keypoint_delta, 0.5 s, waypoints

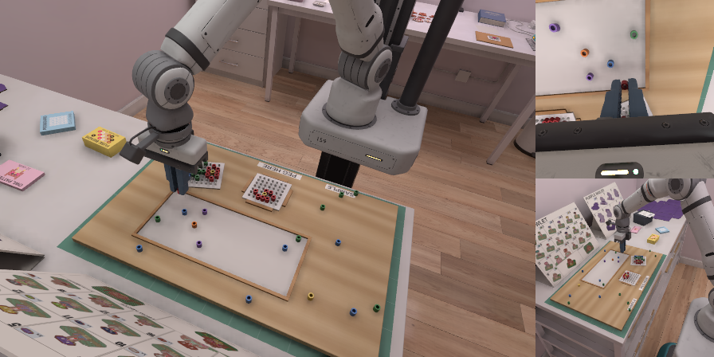R -136 459 446, -1 100 0, -93 -1 37, 9. Camera 528, 6 69 72, 100 -8 0

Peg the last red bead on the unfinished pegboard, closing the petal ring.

R611504530498500502506500499
